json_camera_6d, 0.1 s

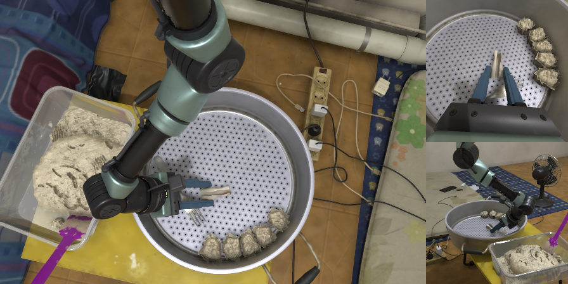R -14 110 815, 68 9 73, 13 96 -23, 29. Camera 1088, 1 -24 -97
{"arm": {"position": [-0.014, 0.110, 0.815], "rotation": [0.720, -0.253, -0.646, 0.129, 0.964, -0.234], "gripper": 0.029}}

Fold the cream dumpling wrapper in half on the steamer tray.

{"arm": {"position": [-0.014, 0.111, 0.814], "rotation": [0.720, -0.253, -0.646, 0.127, 0.963, -0.236], "gripper": 0.029}}
